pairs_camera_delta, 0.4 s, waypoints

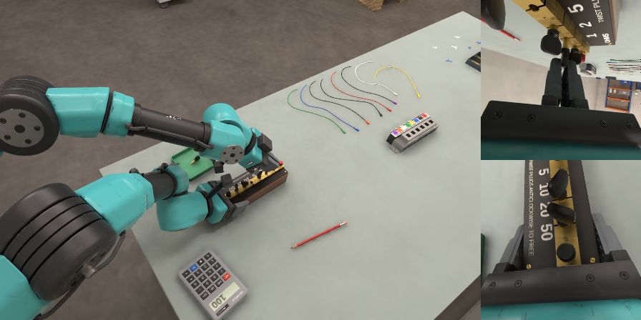R -18 97 930, 69 -12 72, 60 66 -46, 70. L 79 10 906, 64 47 60, 1 -79 61, 5. Camera 821, 6 -61 -79

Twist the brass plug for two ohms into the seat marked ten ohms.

R: position x=+0 y=+0 z=+0 rotation rx=-0.4 ry=-0.2 rz=+0.2 grip=-10 | L: position x=+2 y=-18 z=-24 rotation rx=+0.0 ry=+0.0 rz=+0.1 grip=-5
